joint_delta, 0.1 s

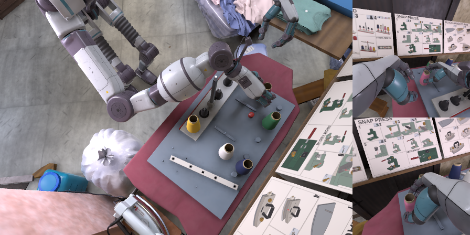R joints 95 15 -51 94 21 -80 97, 911 111 889, 30 57 -77, 88 -47 0, 57, tips 22 19 153, 34 97 155, 9 97 155. L joints 95 58 -40 105 77 -66 53, 810 243 983, 3 -59 -80, -100 -5 0, 39, tips 21 -28 153, 34 -88 154, 9 -87 154. Torso joints 277. Base. Camera 978 -395 1736, -28 20 -94, 74 67 -8

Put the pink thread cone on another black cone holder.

R500500500500500500500490t500505500i500496500m500496500 L500500500500500500500501t500501500i500499500 B500500500
